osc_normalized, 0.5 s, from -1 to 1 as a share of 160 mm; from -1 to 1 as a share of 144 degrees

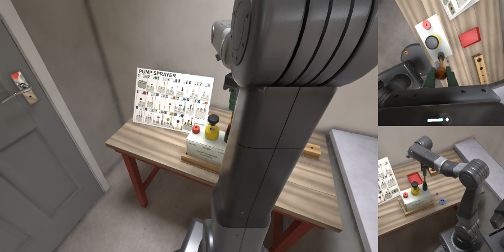R 453 96 318, 0 0 -100, 94 -33 -1, 25. Base. Camera -92 34 676, 69 30 -66, 40 -92 0

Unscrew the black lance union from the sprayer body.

[-0.003, -0.001, 0.003, 0.000, -0.003, 0.386, 1.00, 0.000, 0.000, 0.000]
